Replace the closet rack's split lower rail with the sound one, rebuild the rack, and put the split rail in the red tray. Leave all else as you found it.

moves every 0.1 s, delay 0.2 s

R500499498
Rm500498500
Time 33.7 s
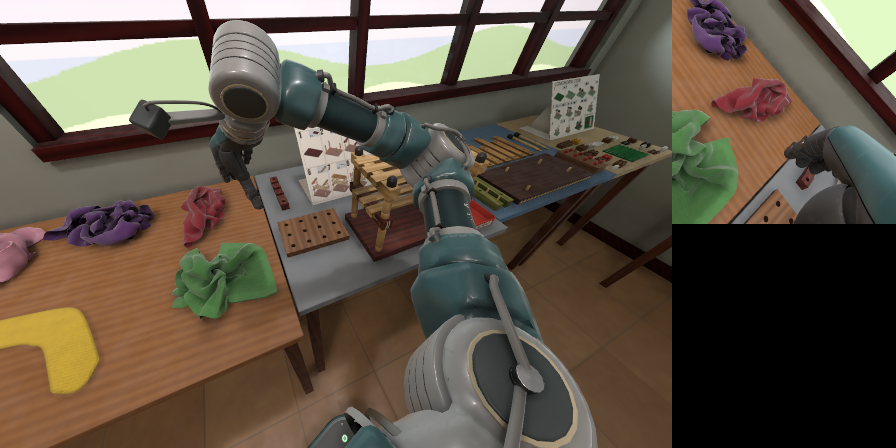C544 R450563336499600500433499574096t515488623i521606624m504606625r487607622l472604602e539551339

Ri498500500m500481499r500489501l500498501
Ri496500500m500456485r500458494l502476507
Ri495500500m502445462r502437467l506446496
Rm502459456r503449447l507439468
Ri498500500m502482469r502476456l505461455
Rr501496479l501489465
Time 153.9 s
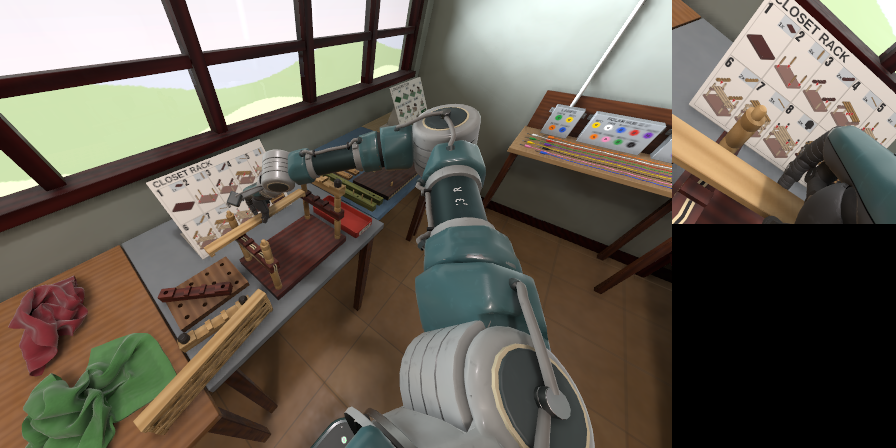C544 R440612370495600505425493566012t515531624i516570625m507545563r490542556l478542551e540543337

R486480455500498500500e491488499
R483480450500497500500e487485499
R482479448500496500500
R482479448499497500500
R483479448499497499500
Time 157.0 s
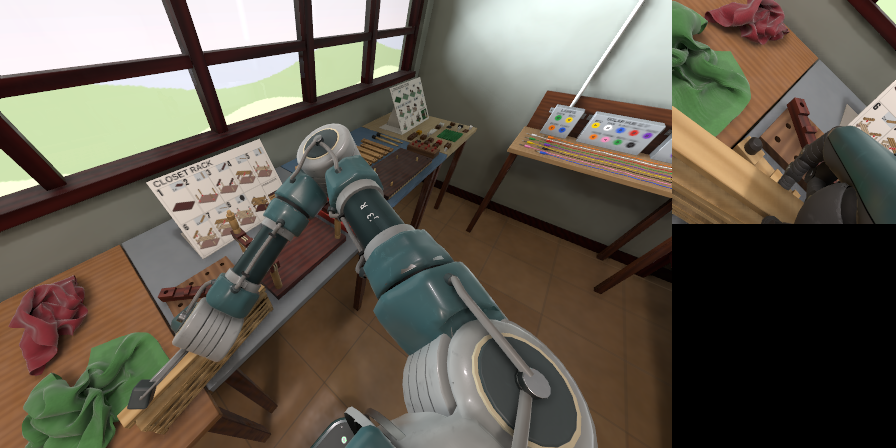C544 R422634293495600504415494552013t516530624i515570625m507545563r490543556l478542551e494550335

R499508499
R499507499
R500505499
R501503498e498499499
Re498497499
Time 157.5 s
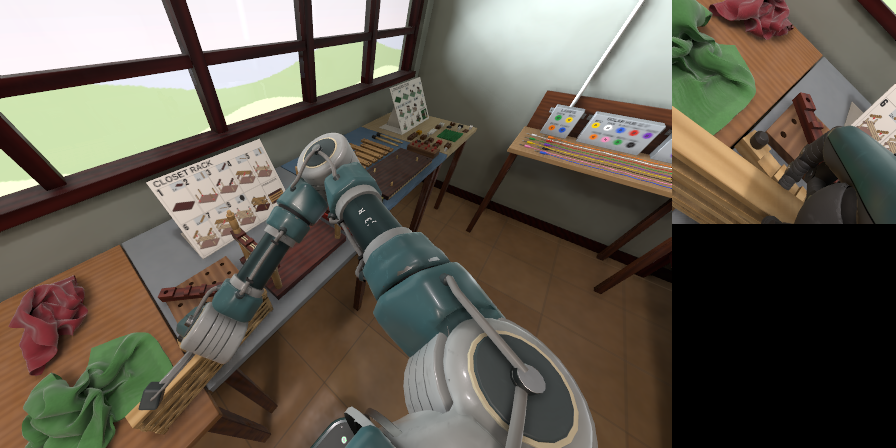C544 R422638293495600505415494552013t516530624i515570625m507545563r490543556l478542551e494554335

R500500498
hold
hold
R500500499
hold
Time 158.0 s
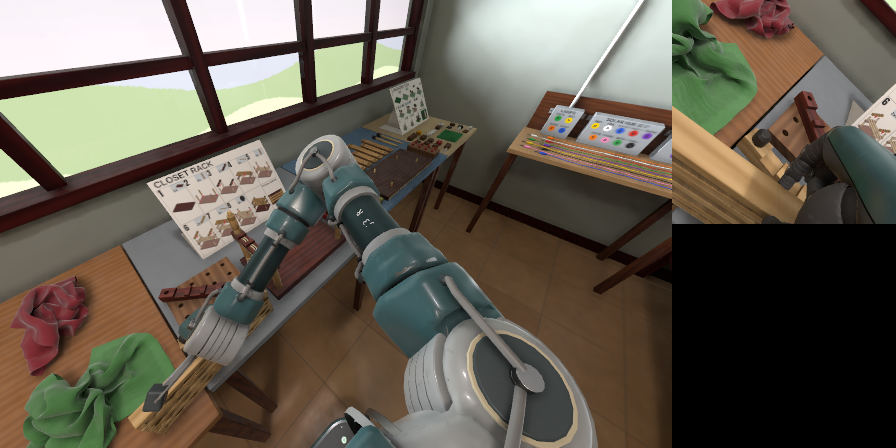C544 R422640293495600504415494552013t516530624i515570625m507545563r490543556l478542551e493555335

hold
Rt500509497i501490498
Rt500503499i500497499
R499500499t500499500i500501500
Rt500499500
Rt500498500i500502500
Rt500498500i500502500
Ri500502500
Ri501500500
Rt500496500i500499500m500499504r500500503l500499503
Rt500495500i500498500m500498507r500499504
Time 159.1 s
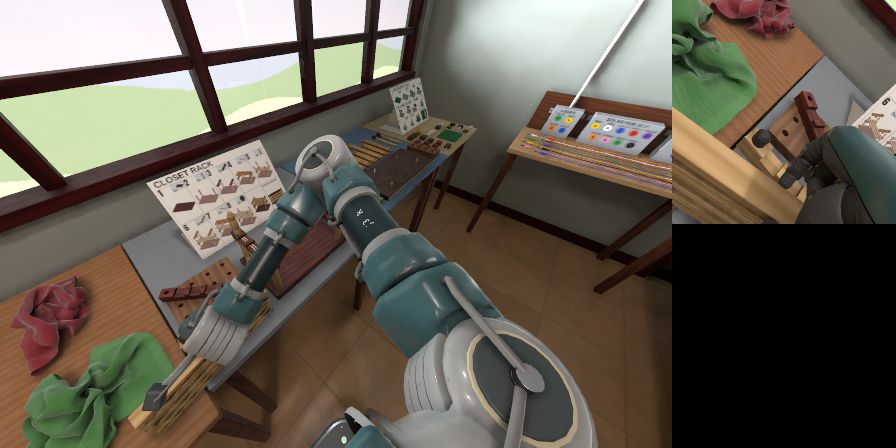C544 R422641293495600504415494552018t516527624i515573625m507545563r490543556l478542551e493555335

R500499499t499496500m500498507r500497505l501498506
R499499499m500500506r500498505l500499503
R499498499m500500505r500500504l500500503
R499495499r500501503l500500502
R500490499r500500502
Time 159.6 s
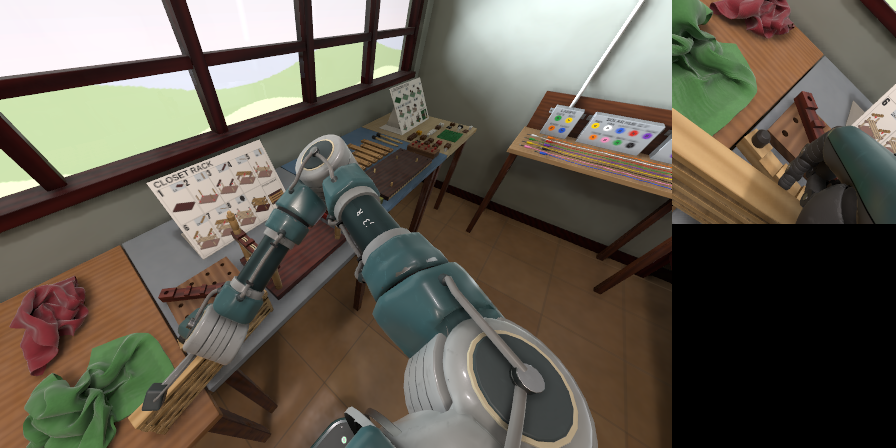C544 R422640293495600504415494552020t515522624i515572625m507543571r490540562l478540556e493555335

R502483501r500500502
R504476505r500499501l501500501
R508467514500501499500r500500501e523472505
R513461524500503499500e536467507
R518457530499504499500l500499501e545466505
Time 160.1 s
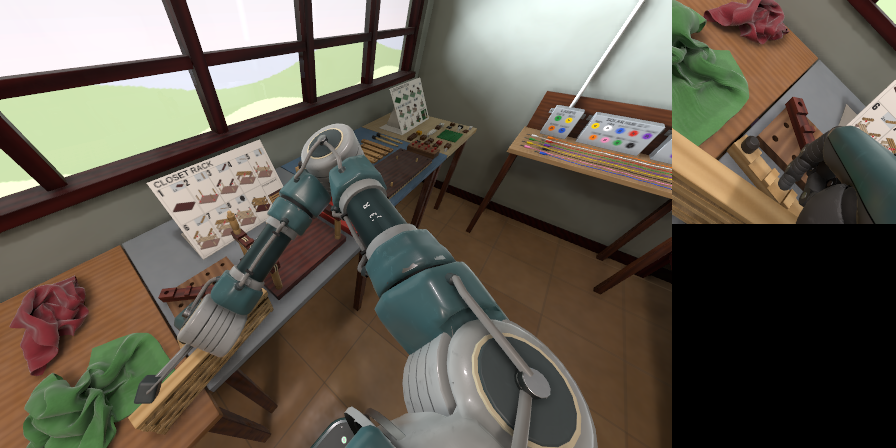C544 R423633295495600504415494552020t515522624i515572625m507543574r490540565l479540559e496550335

R521457533499505499500e550470503
R522458535499505498500e552473500
R522460536498505498500e553478497
R523461537498506498500e553483495
R523462538499506499500e551488493
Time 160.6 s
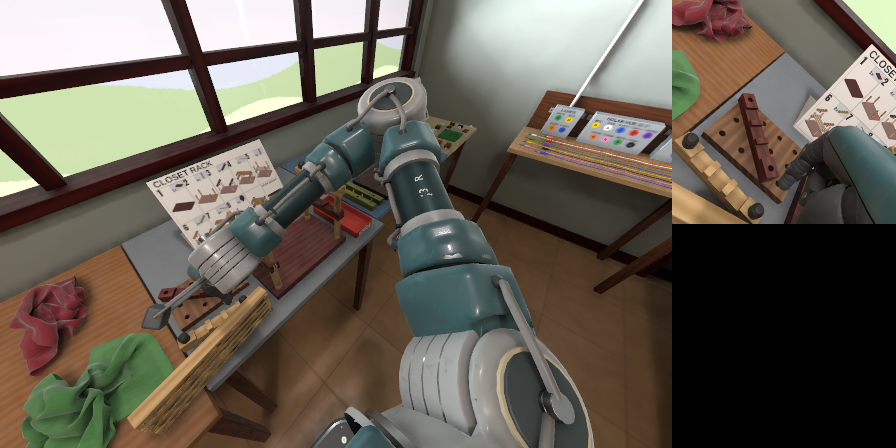C544 R432611312498600503419496558020t515522624i515572625m507543574r490541566l479539560e517534337

R525468540499505499500e549496492
R525475542499504499500e545502492
R523489541499503499500
R519500535
R513511523
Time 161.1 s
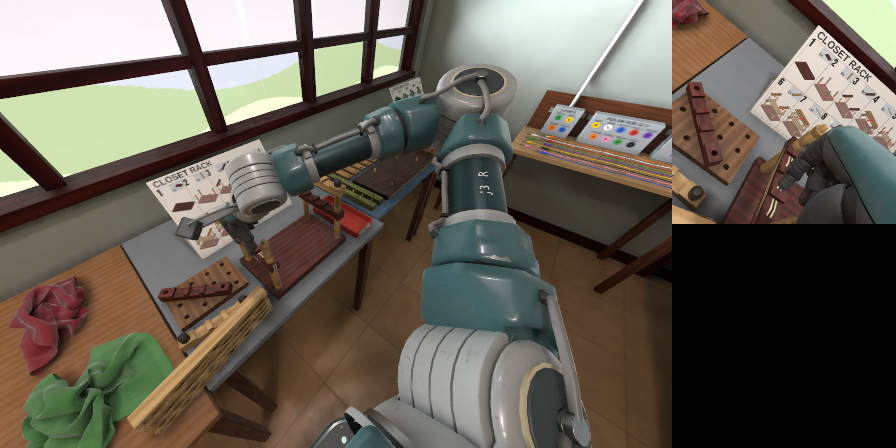C544 R445595332499600500424499565020t515522624i515572625m507543574r490541566l479539560e542530334

R507513512
R502509503
hold
hold
hold
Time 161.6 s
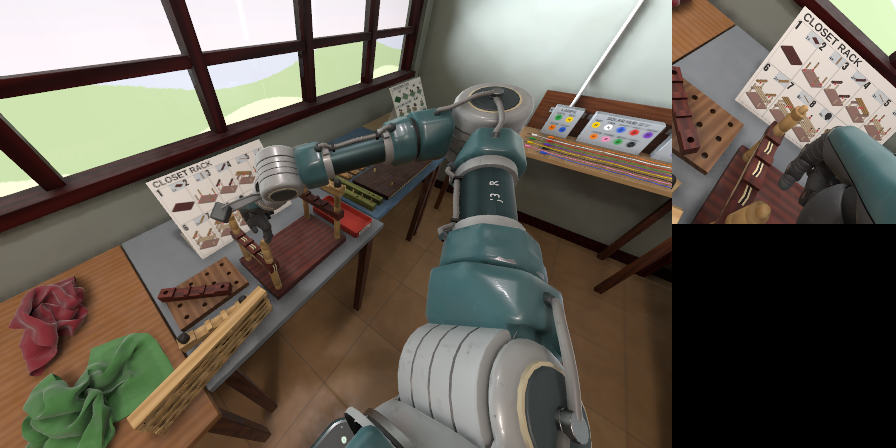C544 R450599341500600500425500566020t515522624i515572625m507543574r490541566l479539560e550535333

hold
R500506499t500502500
R499512499t500506499i500495499m500500499r500500499l500500499
R500520499501500500500t500501500i500499500m499500500r500499500l501500500e498515504
R499523498t501506499i501494499m500500499r500500499l500500499e499517505
R500521498501501500500t500497501i500502501m500500501r500500501l500500501e498514504
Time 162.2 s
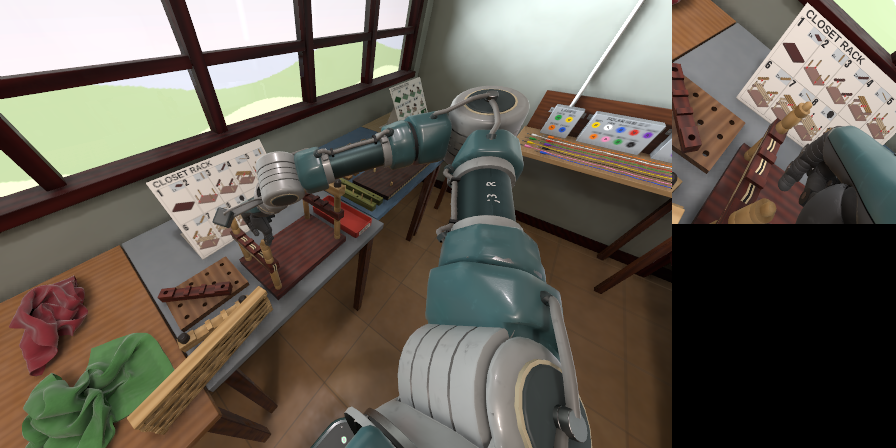C544 R449602342500600500425500566016t515525624i515569625m507543573r490541566l479539559e550536334

R500514498e498507502
R500506498e499501500
hold
hold
hold
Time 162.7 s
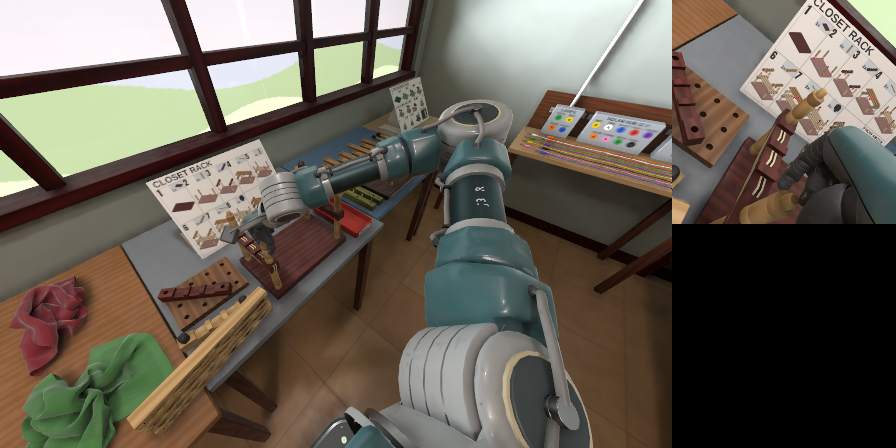C544 R449610341500600501425499566019t515523625i515571625m507543574r490540566l479539560e548540335

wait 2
Rt500504500i500497500
Rt500506500i500495500
Rt500506500i500495500
Rt500505500i500495500
Rt500505500i500495500
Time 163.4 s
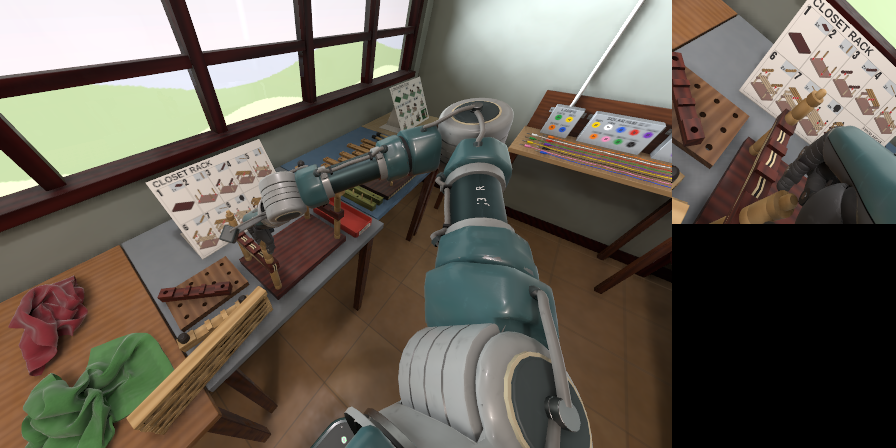C544 R449610341500600501425499566013t515527625i515568626m507543574r490540566l479539560e548540335

Rt500505500i500495500
Rt500503499i500497499
Rt501508497i501492497m500500498r500500498l500501498
Rt501513495i502487495m500500497r500500497l501500497
Rt501514495i502486495m500500497l501500497
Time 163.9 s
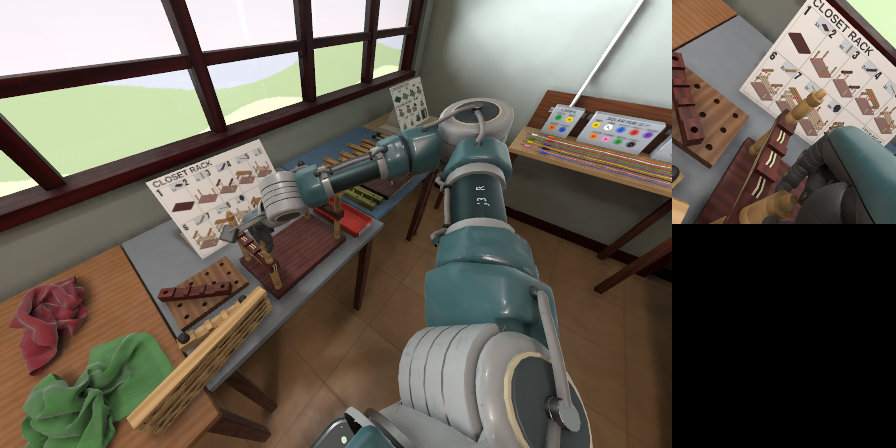C544 R449610341500600501425499566008t515531625i515564626m507543574r490540566l479539560e548540335

Rt501514496i502487496m500500497r500500497l501501497
Rm500500497r500500497l501500497
Rm500500497l500500498
Rm500500497r499500497l500500498
hold
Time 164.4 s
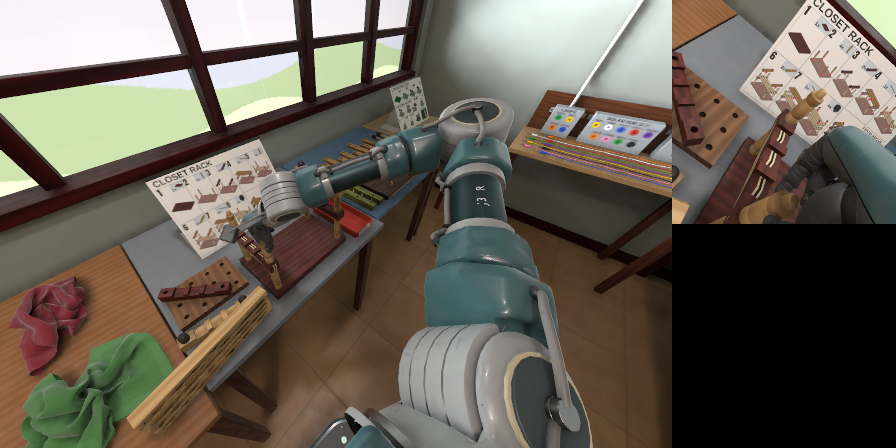C544 R449610341500600501425499566007t515532624i515563625m507543569r491540562l479540555e548540335

Rm500500497r500500497l500501498
hold
Rm500500497r500501498l500501498
R500499499
R500494499
R499489498m500501499r500501499l500501499
R496484498
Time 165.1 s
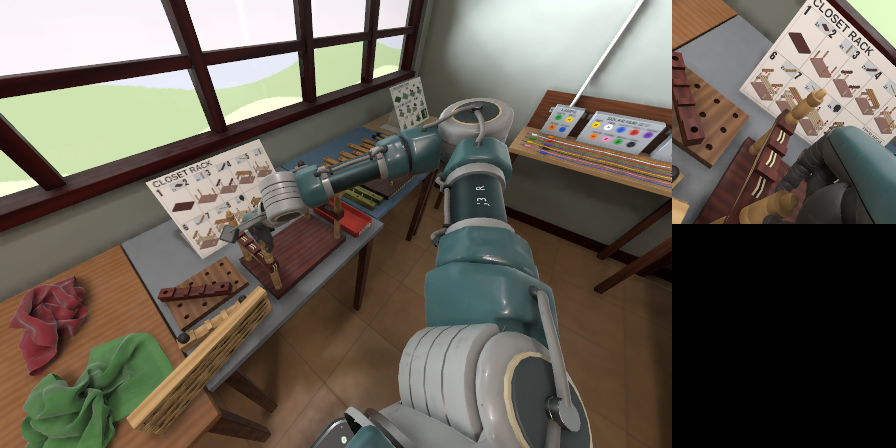C544 R450610341500600501425499566007t515532624i515563625m507543564r490541557l478541552e548540335

R491483497
R481486497r499501499
R471493495
R462505494
R458515494
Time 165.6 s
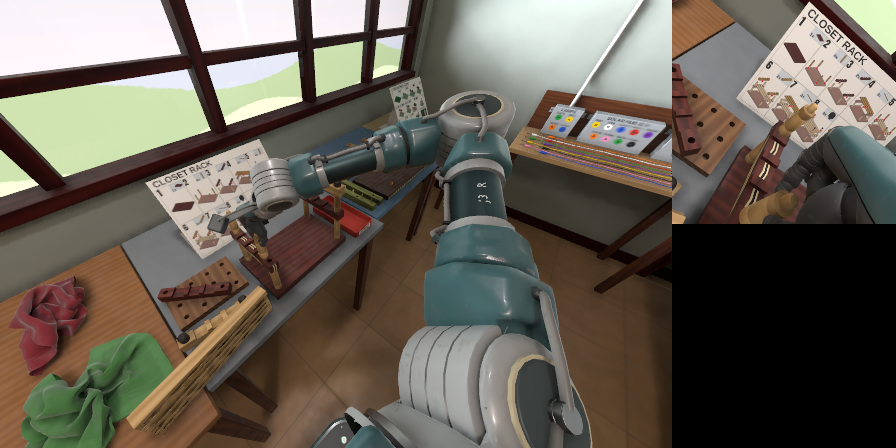C544 R447604341500600501425499566007t515532624i515563625m507544563r490542556l478542551e545537335

R456525493500500500500e449504506
R455530493
R456535494500500500500
R459538495
R466538496e461522498
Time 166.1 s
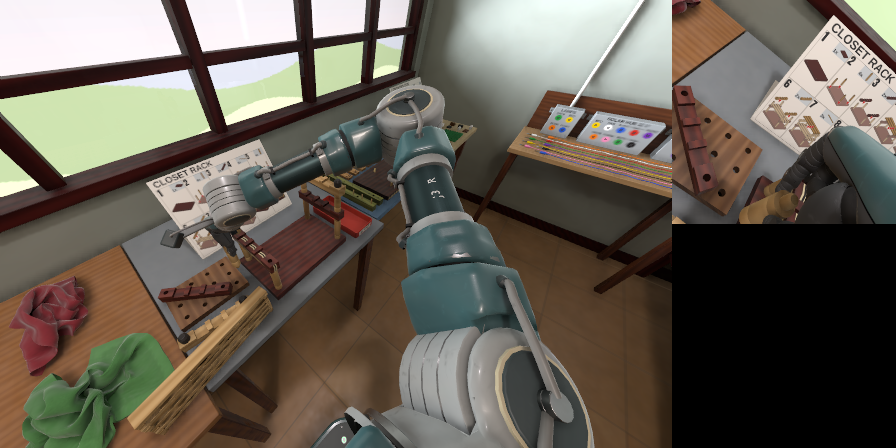C544 R425612339500600501425500566007t515532624i515563625m507544563r490542556l478542551e521538338

R474536496500500501500e469521497
R485529498
R493521499
R498510499
hold
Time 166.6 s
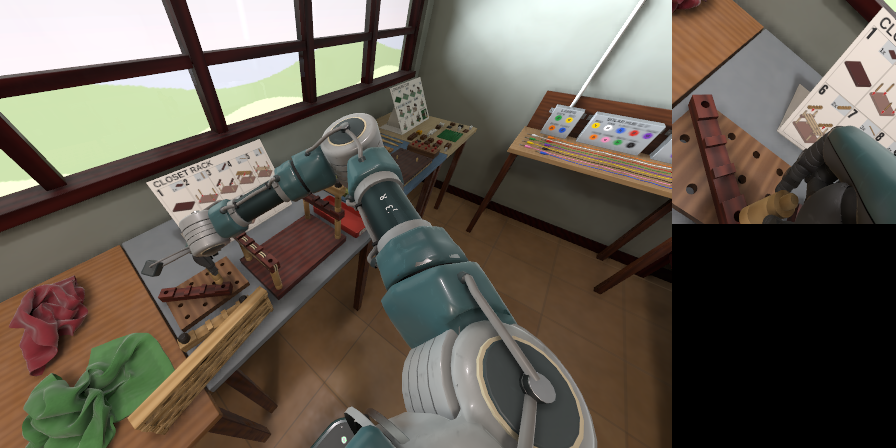C544 R410629337501600500425500566007t515532624i515563625m507544563r490542556l478542551e503548337

hold
hold
R500500499
R500501500501500500500
R500501501
R499502500501500500500
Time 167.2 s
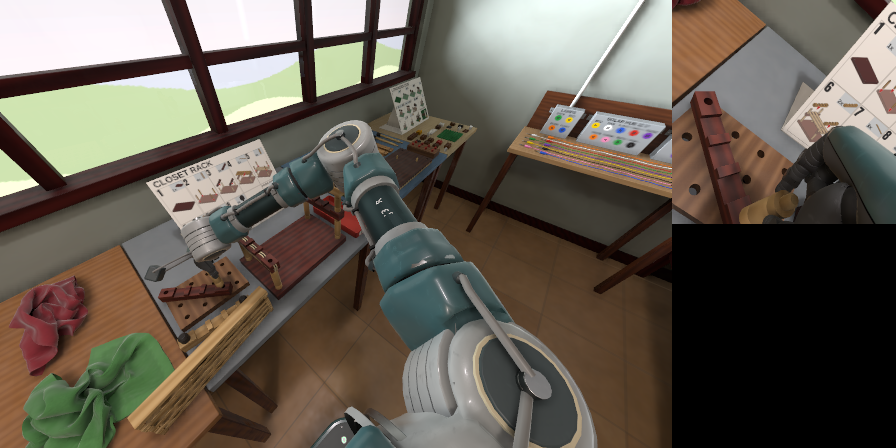C544 R409633337500600500425500566007t515532624i515563625m507544563r490542556l478542551e502550337

R499502500502500500500
R500502500
R500501500
R500502500
R500503499
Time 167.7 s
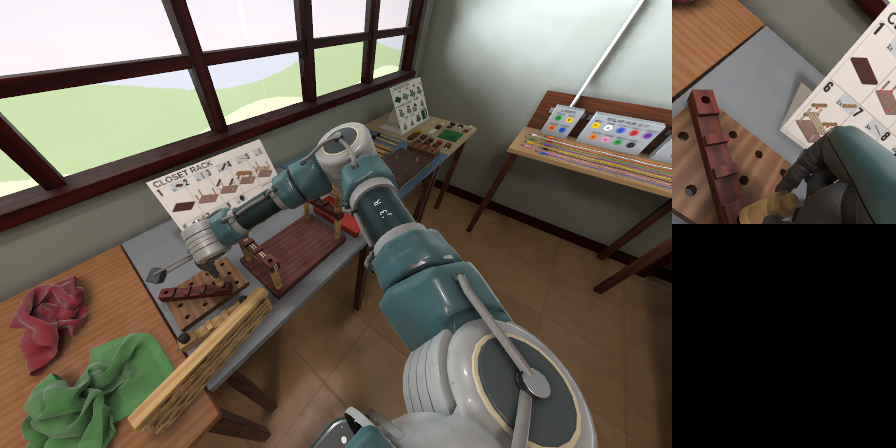C544 R409634338500600502425499566007t515532624i515563625m507544563r490542556l478542551e501550337

R500503498
R500502498
R500502498
R500502499
R500502499
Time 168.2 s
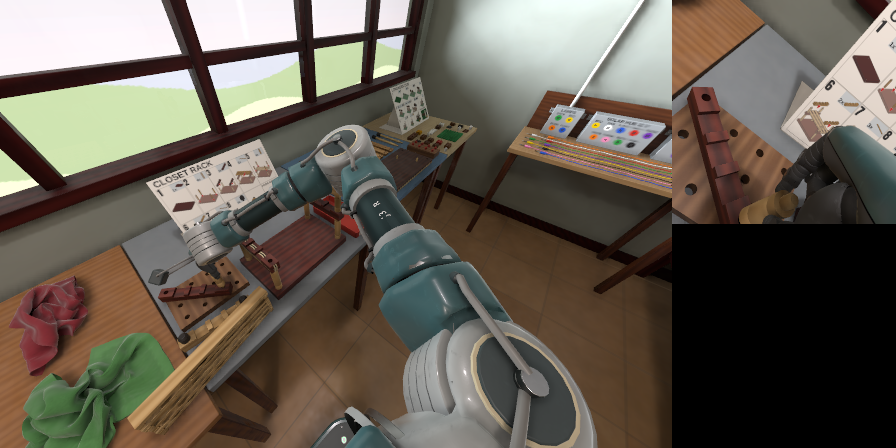C544 R409635338500600503425498566007t515532624i515563625m507544563r490542556l478542551e501551337

R500503499
R501504498
R501504498
R500504499
R500504499
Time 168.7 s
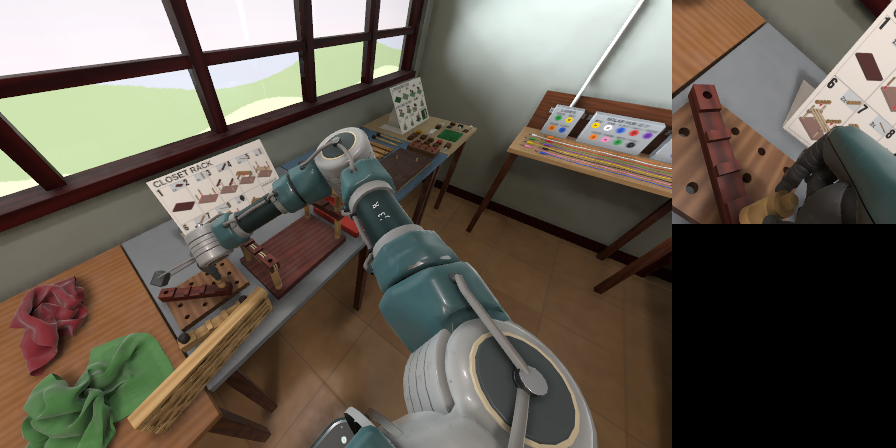C544 R409637338500600502425499566007t515532624i515563625m507544563r490542556l478542551e501553337

hold
R500501498
hold
hold
hold
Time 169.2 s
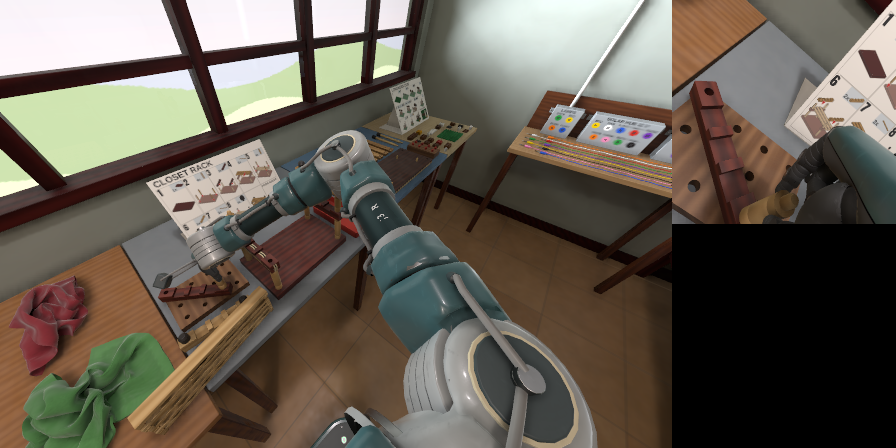C544 R409639338500600503425498566007t515532624i515563625m507544563r490542556l478542551e501554337

Rt500507498i501493498
Rt501500500i500499500
Rt500499500i500501500
Rt500498500i500501500
R500500499t500498500i500502500
Rt500497500i500503500
Rt500493500i500507500m500499504r500500503l500499503
Ri500505500m500500506r500499504
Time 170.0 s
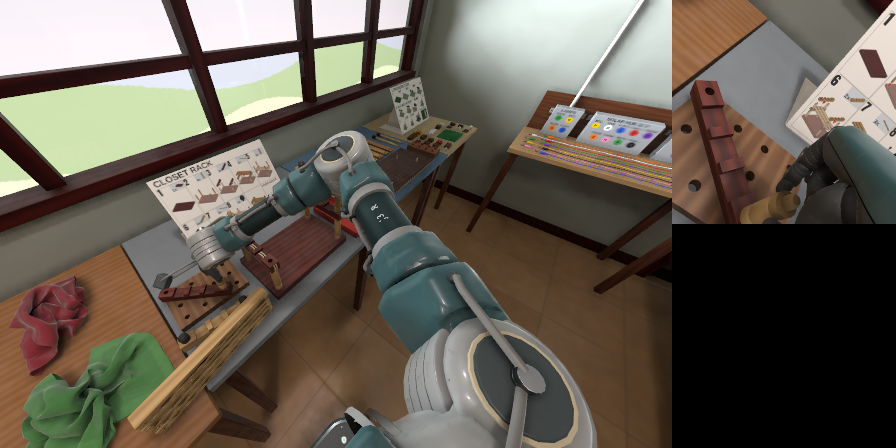C544 R409639338500600503425498566011t515529624i515566625m507544563r490542556l478542551e501554337

Rm499500507r500498507l501498506
Rt500498500m499500506l500499503
Rm500500505r500500504l500500503
Rm500500502r500500502l500500502
Rm500500502r500500502
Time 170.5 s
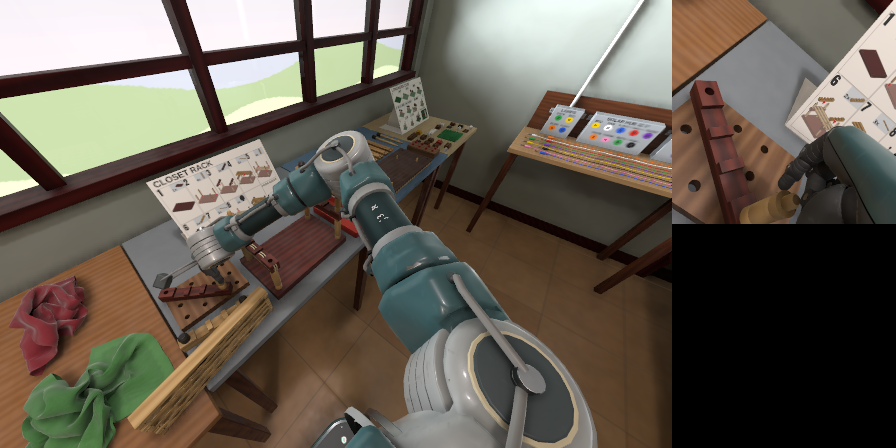C544 R409639338500600503425498566020t515522624i515572625m506544571r490540563l478540556e501554337

R500498499
R500496499r500500502l501500501
R500493498e501495500
R500488498e502491500
R500480500l500499501e503488500
R501471504e506482500
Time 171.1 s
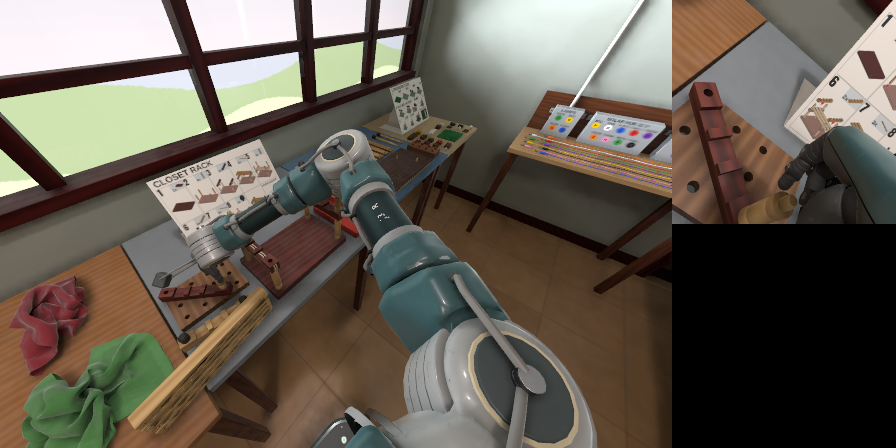C544 R409638338500600503425498566021t515522624i515572625m506543574r490540566l478540559e501553337

R502461509e510477500
R504454515e515475500
R505449520e519476500
R507449525499500500500e520479500
R509451528e519480499
